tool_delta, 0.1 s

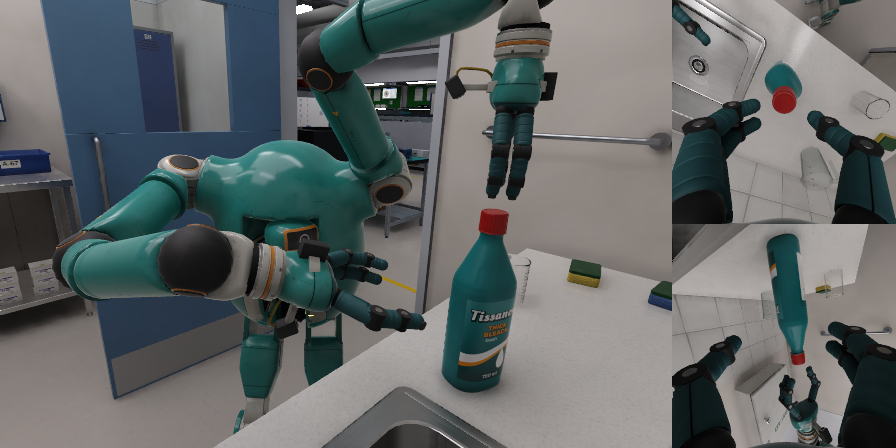R 74 215 419, 91 29 29, -27 -10 96, 96, tips 0 -57 146, 12 56 146, -12 56 146. L 219 81 481, 0 100 1, 32 -1 95, 52, tips 0 35 145, 12 -34 146, -12 -34 146. Camera 1299, 1 29 96, 100 -2 0

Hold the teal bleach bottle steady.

R500503530492495489501t500499500i500501500m500501500 L500500500500500512501t500500500i500500500m500500500
